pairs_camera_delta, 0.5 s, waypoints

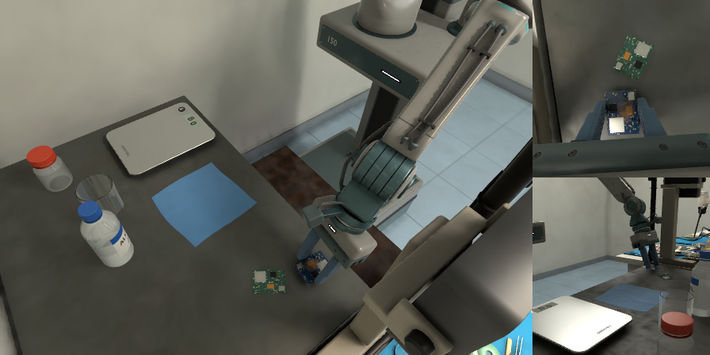R 83 155 600, -36 74 57, -52 -67 54, 43. Camera 588, 2 -64 -77

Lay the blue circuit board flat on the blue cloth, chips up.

position x=-89 y=-71 z=+20 rotation rx=+0.7 ry=-2.7 rz=-3.6 grip=-6
